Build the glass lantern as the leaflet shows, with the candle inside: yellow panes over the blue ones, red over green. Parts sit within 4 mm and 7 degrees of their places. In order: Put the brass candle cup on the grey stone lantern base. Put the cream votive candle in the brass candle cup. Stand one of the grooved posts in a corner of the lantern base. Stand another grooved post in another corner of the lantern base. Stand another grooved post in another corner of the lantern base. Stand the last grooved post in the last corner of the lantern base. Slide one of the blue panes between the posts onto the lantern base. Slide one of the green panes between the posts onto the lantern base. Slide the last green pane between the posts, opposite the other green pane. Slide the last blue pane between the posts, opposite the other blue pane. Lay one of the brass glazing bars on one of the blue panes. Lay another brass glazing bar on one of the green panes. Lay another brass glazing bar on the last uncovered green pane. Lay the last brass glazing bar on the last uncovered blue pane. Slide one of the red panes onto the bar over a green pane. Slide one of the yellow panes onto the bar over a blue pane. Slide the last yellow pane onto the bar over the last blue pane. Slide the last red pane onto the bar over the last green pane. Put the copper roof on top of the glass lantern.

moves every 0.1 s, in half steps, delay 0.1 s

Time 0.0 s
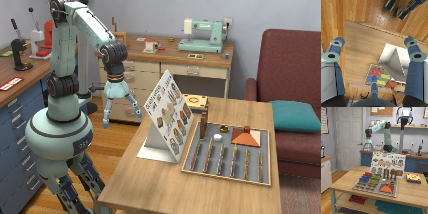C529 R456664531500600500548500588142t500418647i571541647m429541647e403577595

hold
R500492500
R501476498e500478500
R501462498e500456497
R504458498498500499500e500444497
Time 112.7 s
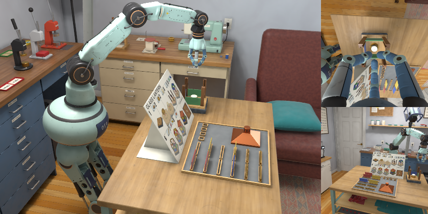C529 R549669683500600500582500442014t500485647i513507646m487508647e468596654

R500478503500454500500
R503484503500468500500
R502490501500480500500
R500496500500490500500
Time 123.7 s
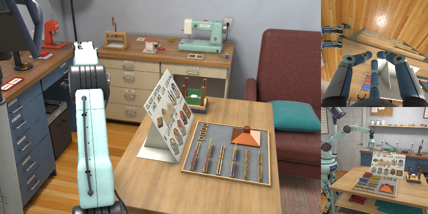C529 R432665540500600500545500590014t500485647i513507646m487508647e451597455

B505459508
B505459508
B504460509
B504460509
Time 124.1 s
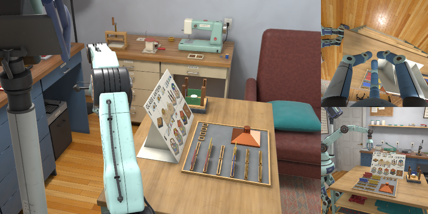C529 R445665534500600500542500591014t500485647i513507646m487508647e467597450

B504461508
B504462508
B504463508
B505463508
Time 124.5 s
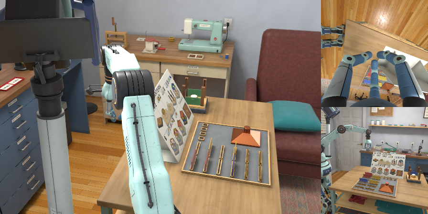C529 R458665529500600500540500592014t500485647i513507646m487508647e481597446

B505463508
B504465508
B503465508
B503467507
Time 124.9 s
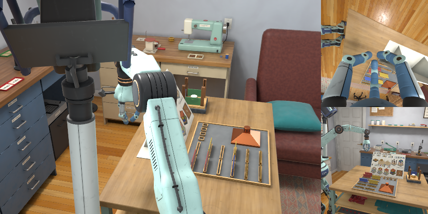C529 R469665525500600500538500593014t500485647i513507646m487508647e495597442

B503468507
B504470506
B503472506
B503474506
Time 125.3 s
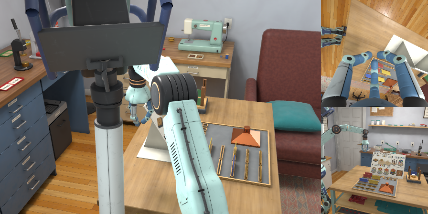C529 R480665521500600500536500593014t500485647i513507646m487508647e507597439

B503475506
B503476505
B502479504
B502482504
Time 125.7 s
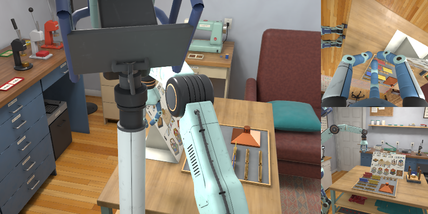C529 R488665519500600500535500594014t500485647i513507646m487508647e516597437

B502483504
B501485503
B501487502
B501490502
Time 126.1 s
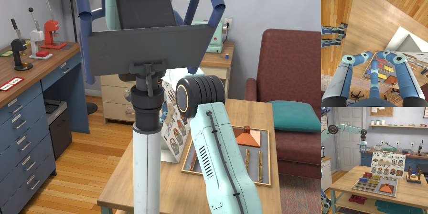C529 R493665517500600500534500594014t500485647i513507646m487508647e522597435

B501492502
B501494501
hold
hold
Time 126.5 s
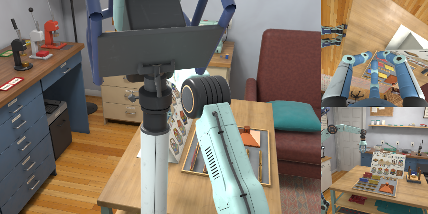C529 R495665516500600500533500594014t500485647i513507646m487508647e524597435

hold
hold
hold
hold
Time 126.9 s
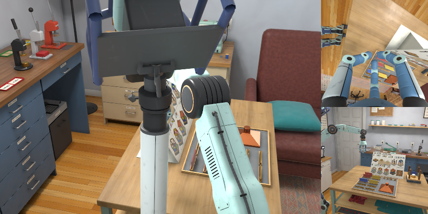C529 R495665516500600500533500594014t500485647i513507646m487508647e524597435

B500499501
B500497504
B499494508
B499491511
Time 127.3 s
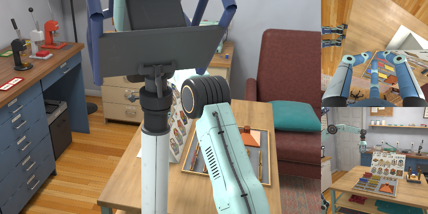C529 R494665516500600500532500595014t500485647i513507646m487508647e525597434

B499487515
B498484519
B498482523
B498479526
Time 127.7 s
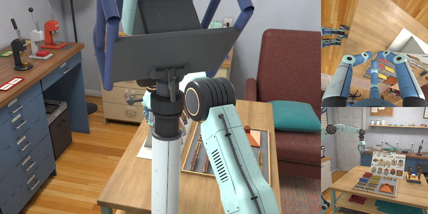C529 R492665510500600500527500596014t500485647i513507646m487508647e527597431

B498477529
B498475531
B497472535
B497469537
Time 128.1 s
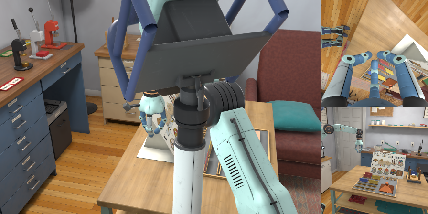C529 R489665501500600500518500598014t500485647i513507646m487508647e532597425

B497467540
B498466542
B497465544
B497463546
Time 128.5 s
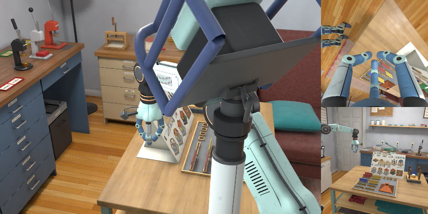C529 R488665488500600500505500600014t500485647i513507646m487508647e539597418

B497462547
B497461548
B497461548
B497460549
